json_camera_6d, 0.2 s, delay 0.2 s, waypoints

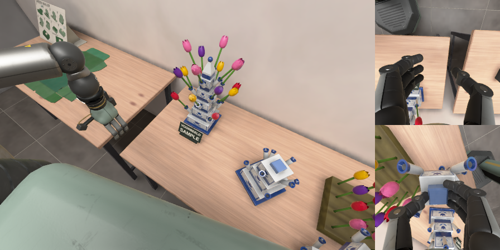R 543 401 468, -4 52 85, -85 43 -31, 33, tips 0 -24 144, 23 20 146, 0 26 147, -23 25 147. L -296 13 661, 0 56 83, -81 -49 33, 55, tips 0 38 145, 23 -36 147, 0 -36 147, -23 -36 147. Base. Head 19 55. Camera 828, 0 -57 -82
{"right": {"position": [0.543, 0.401, 0.468], "rotation": [0.529, 0.734, -0.426, -0.848, 0.432, -0.308], "gripper": 0.033, "thumb": [0.000, -0.024, 0.144], "index": [0.023, 0.020, 0.146], "middle": [0.000, 0.026, 0.147], "ring": [-0.023, 0.025, 0.147]}, "left": {"position": [-0.296, 0.013, 0.661], "rotation": [-0.589, 0.668, -0.456, -0.808, -0.489, 0.328], "gripper": 0.055, "thumb": [0.000, 0.038, 0.145], "index": [0.023, -0.036, 0.147], "middle": [0.000, -0.036, 0.147], "ring": [-0.023, -0.036, 0.147]}, "base": [0.000, 0.000, 0.000], "head": [0.333, 0.967]}

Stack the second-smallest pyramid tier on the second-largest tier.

{"right": {"position": [0.515, 0.354, 0.474], "rotation": [0.498, 0.757, -0.423, -0.865, 0.401, -0.300], "gripper": 0.018, "thumb": [0.000, -0.009, 0.139], "index": [0.023, 0.017, 0.145], "middle": [0.000, 0.015, 0.144], "ring": [-0.023, 0.014, 0.144]}, "left": {"position": [-0.297, 0.013, 0.661], "rotation": [-0.589, 0.668, -0.455, -0.808, -0.488, 0.329], "gripper": 0.056, "thumb": [0.000, 0.038, 0.145], "index": [0.023, -0.036, 0.147], "middle": [0.000, -0.036, 0.147], "ring": [-0.023, -0.036, 0.147]}, "base": [0.000, 0.000, 0.000], "head": [0.333, 0.967]}
